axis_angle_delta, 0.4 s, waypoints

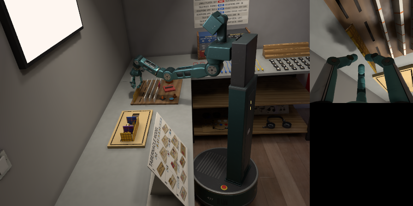R 723 96 104, 5 21 -98, -83 55 7, 23, tips 0 -20 152, 17 10 152, -17 10 152. Base. Camera -585 1521 992, 54 -69 -48, -82 -57 -11

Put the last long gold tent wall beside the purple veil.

position: -0.1 0.0 -3.2; rotation: 0.71 0.22 -0.67 0.4; gripper: 2.5; thumb: 0.0 -0.1 0.0; index: 0.1 0.0 0.0; middle: 0.0 0.0 0.0
